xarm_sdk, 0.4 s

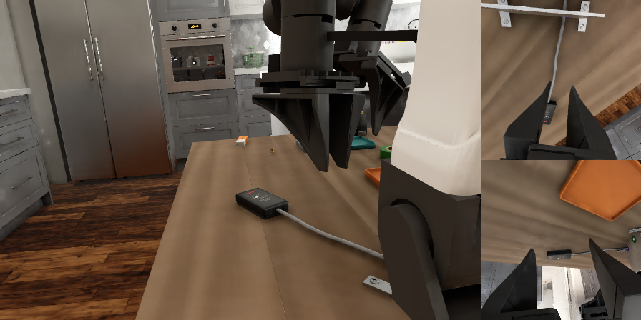R 237 -75 88, 12 45 -88, -97 26 0, 75. L 193 153 98, 1 11 -99, 37 92 11, 28. Camera 72 508 207, 54 -80 -27, -84 -54 -7
right.set_servo_cartesian([236.7, -74.6, 88.1, -179.9, 28.1, -105.1])
right.set_gripper_position(850)
left.set_servo_cartesian([193.5, 152.6, 98.4, 173.7, -1.7, 158.3])
left.set_gripper_position(313)

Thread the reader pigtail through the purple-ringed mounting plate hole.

finish()
